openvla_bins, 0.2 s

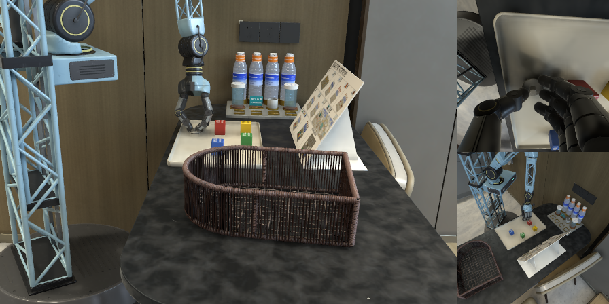R -120 -96 1749, 1 100 9, 100 -1 -2, 19, tips 0 -19 175, 30 18 177, 0 23 179, -30 14 176. Base. Camera 523, 2 -94 -33

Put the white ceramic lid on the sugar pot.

128 126 128 128 128 128 7 128 127 129 128 129 129 128 129 129 128 128 128 128 128 128
